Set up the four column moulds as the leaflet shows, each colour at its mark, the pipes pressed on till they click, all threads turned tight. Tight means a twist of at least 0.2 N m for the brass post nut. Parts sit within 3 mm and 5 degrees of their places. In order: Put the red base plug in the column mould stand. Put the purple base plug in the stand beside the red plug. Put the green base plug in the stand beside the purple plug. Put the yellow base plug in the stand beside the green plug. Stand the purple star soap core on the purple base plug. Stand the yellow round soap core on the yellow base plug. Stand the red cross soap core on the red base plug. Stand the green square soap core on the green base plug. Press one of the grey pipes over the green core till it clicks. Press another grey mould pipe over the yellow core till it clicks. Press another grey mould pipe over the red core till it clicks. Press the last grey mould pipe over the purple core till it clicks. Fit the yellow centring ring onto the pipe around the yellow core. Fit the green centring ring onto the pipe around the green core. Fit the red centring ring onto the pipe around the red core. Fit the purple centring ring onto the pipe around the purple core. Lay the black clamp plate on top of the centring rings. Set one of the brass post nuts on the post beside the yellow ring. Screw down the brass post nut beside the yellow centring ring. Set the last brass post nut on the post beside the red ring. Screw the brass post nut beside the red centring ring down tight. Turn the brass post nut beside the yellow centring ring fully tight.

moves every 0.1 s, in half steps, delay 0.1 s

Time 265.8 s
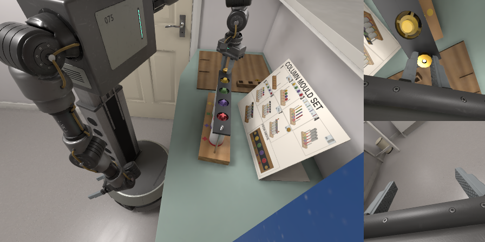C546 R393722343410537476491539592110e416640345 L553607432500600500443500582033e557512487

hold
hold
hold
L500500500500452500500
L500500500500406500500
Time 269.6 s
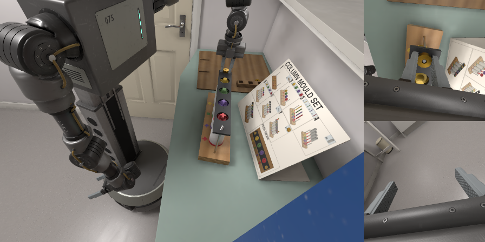C546 R393722343410537476491539592110e415640345 L553607432500600500589500454024e558515489

L499500499501622499500e500492497
L499500499500622500500
L499500499500622500500
L497500500500622500500e499494499
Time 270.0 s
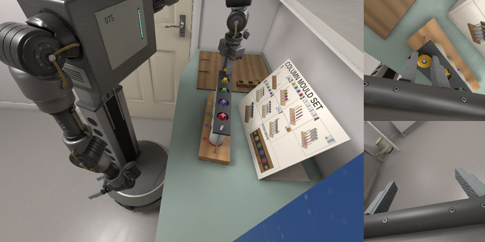C546 R393722343410537476491539592110e416640345 L553607432500600500523500403024e558514488

L497500500500622500500
L497500500500622500500
L497500500500622500500e499496499
L499500501500622500500
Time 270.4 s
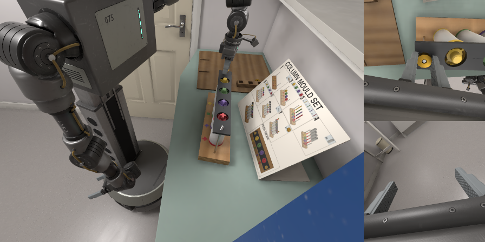C546 R393722343410537476491539592110e416640345 L553607432500600500442500419024e558513488

L499500501500620500500
L499500501500622500500e497494497
L499500501500622500500
L499500501500622500500
